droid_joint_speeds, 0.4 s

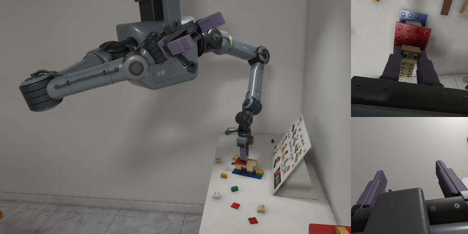R joints 69 68 -64 132 20 -60 85, 583 -264 808, 97 -3 23, 6 -93 -36, 94. L joints 16 72 -84 114 -28 -38 128, 156 348 104, 0 0 -100, -37 93 0, 30. Torso joints 612. Base. Camera 1076 -701 848, -78 53 -34, 59 80 -10

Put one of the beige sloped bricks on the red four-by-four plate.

[0.00, 0.00, 0.00, 0.00, 0.00, 0.00, 0.00, 0.00, -0.02, -0.06, 0.00, -0.10, 0.04, 0.03, -0.02, 0.99, 0.000, 0.000, 0.000, 0.000]
